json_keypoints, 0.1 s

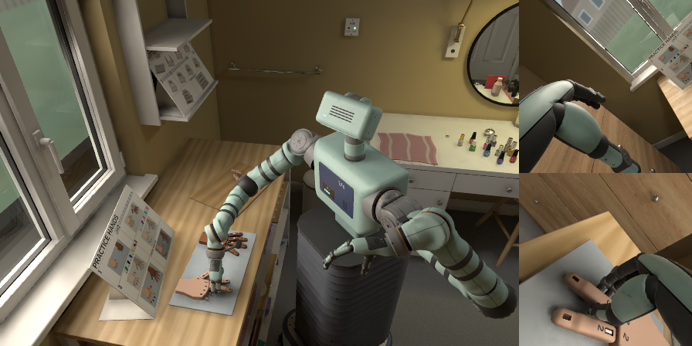R 527 -67 805, 0 1 -100, 57 82 0, 14, tips 13 26 104, 18 52 105, 3 52 105. L 355 364 1249, 38 -18 -91, -82 38 -42, 81, tips 13 10 103, 18 -89 104, 3 -90 105. Base. Camera 783 802 1930, -37 -73 -58, -88 47 -3
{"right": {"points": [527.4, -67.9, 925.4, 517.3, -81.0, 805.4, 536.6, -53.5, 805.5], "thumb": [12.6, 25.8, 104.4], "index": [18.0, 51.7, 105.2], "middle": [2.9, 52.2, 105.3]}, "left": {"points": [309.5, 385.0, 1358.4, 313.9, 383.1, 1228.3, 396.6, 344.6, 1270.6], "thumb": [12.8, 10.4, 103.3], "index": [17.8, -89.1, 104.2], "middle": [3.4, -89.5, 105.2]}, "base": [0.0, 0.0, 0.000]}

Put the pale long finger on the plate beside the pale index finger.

{"right": {"points": [528.0, -67.4, 923.9, 521.8, -75.3, 803.9, 533.6, -58.8, 803.9], "thumb": [13.4, 37.0, 101.2], "index": [17.5, 45.9, 103.6], "middle": [3.1, 48.1, 103.8]}, "left": {"points": [309.9, 385.0, 1358.4, 314.2, 383.2, 1228.4, 397.0, 344.6, 1270.6], "thumb": [12.7, 10.3, 103.3], "index": [17.8, -89.1, 104.3]}}
